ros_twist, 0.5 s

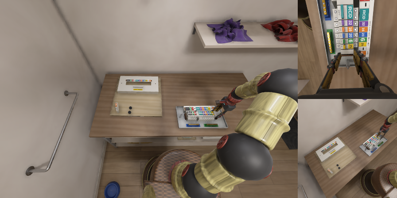R 504 -329 908, 0 0 -100, 100 9 0, 43. Base. Camera 48 193 1759, 54 4 -84, 8 -100 0

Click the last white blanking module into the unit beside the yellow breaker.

twist: {linear: {x: -0.002, y: 0.003, z: -0.036}, angular: {x: 0.00, y: 0.00, z: 0.00}}
gripper: {position: 0.033}
cmd_vel: {linear: {x: 0.000, y: 0.000}, angular: {z: 0.000}}
